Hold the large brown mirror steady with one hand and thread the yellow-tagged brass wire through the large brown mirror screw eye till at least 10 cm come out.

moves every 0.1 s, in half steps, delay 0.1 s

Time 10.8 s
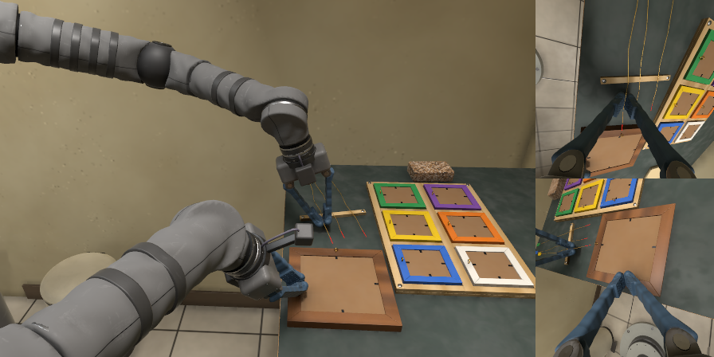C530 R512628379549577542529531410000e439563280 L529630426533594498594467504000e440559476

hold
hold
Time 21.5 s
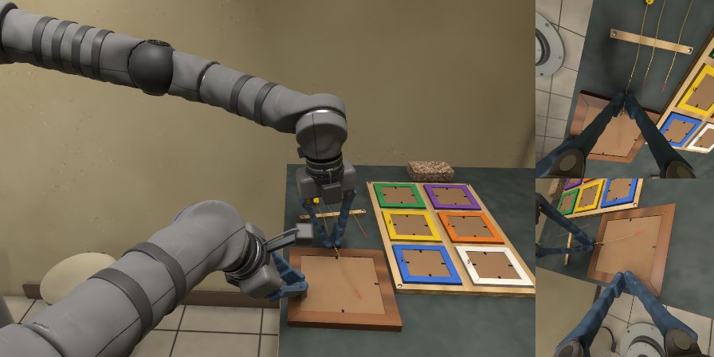C530 R512628379549576542529531410000e439563280 L531630409514599502598486515000e448551443

hold
hold
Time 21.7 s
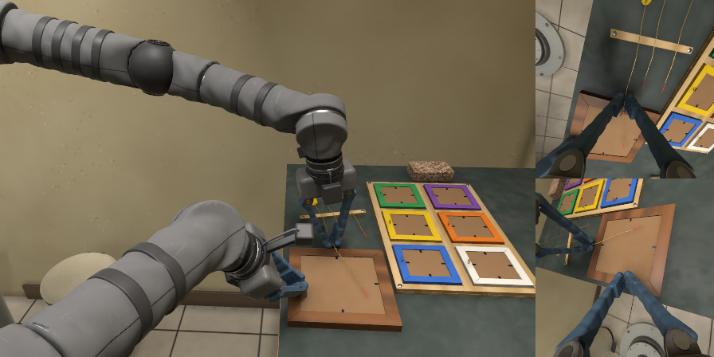C530 R512628379549576542529531410000e439563280 L531630409514599502598486515000e448551443

hold
hold
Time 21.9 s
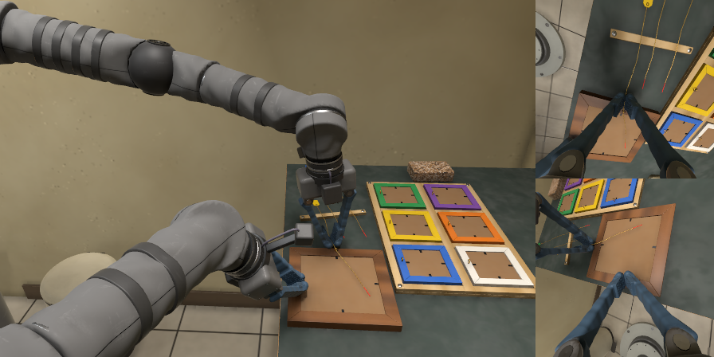C530 R512628379549576542529531410000e439563280 L531630409514599502598486515000e448551443

L502500501500500500520
hold
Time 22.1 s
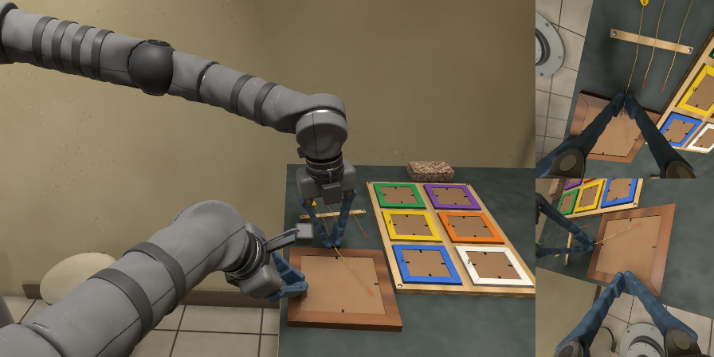C530 R512628379549576542529531410000e439563280 L531630409514599502598486515000e448551443

hold
L500500500
